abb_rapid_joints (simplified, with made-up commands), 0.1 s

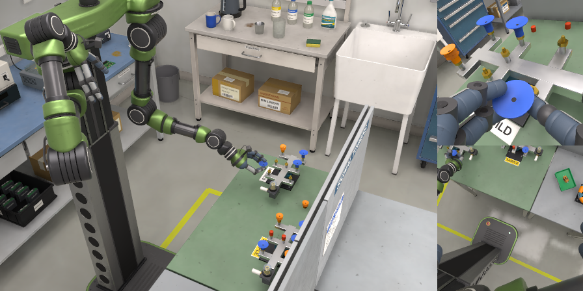R joints 47 81 143 -28 95 -6, 234 -232 1605, 32 22 -92, 47 -88 -5, 126, tips 0 -75 146, 12 74 147, -12 74 147. L joints 8 -17 100 19 -31 70, 517 335 975, 64 60 -48, 49 -80 -34, 11, tips 0 20 145, 12 -12 148, -12 -5 147. Torso joints 812. Base. Camera 1125 -1133 2285, -39 70 -61, 88 47 -3
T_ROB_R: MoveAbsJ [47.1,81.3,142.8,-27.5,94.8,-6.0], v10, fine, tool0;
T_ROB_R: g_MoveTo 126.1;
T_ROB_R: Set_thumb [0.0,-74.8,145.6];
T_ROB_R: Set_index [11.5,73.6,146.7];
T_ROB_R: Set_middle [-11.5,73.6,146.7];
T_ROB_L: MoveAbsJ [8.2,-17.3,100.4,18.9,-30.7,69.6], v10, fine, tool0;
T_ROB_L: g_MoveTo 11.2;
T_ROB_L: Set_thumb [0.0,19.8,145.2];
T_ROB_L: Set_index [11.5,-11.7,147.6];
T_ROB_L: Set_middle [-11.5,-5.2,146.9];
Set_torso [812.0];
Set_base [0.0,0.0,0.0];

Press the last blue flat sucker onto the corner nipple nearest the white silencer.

T_ROB_R: MoveAbsJ [47.2,81.3,142.8,-27.5,94.7,-6.0], v10, fine, tool0;
T_ROB_L: MoveAbsJ [12.1,-14.5,100.0,30.6,-37.0,52.5], v500, fine, tool0;
T_ROB_L: g_MoveTo 0.0;
T_ROB_L: Set_thumb [0.0,11.8,142.7];
T_ROB_L: Set_index [11.5,-2.0,143.8];
T_ROB_L: Set_middle [-11.5,2.3,143.7];
Set_base [0.2,0.0,0.0];
